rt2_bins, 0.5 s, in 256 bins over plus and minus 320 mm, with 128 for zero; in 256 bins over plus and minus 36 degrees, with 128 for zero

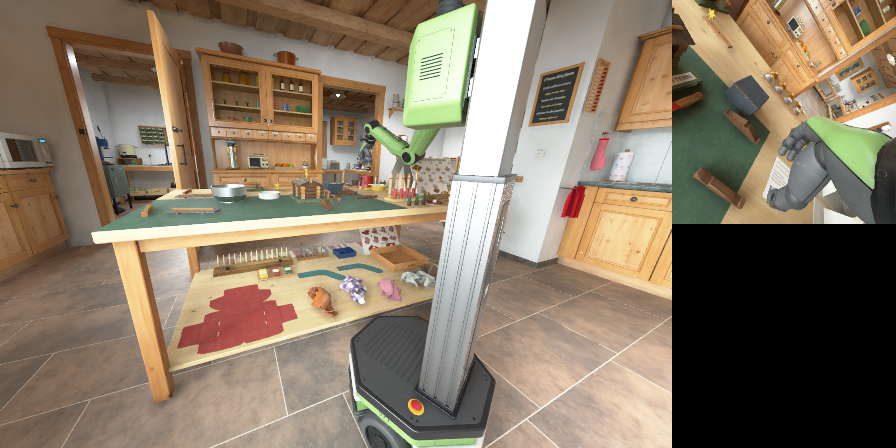R 583 -438 976, -13 -28 -95, 90 -44 1, 50, tips 15 14 124, 24 79 125, 6 79 125, -10 40 66. Base. Camera -226 750 988, 64 -72 -27, -74 -67 2

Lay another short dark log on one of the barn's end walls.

0 129 128 121 129 128 129 122 128 128 128 128 128 128 128 128 128 128 128 128 128 128 128
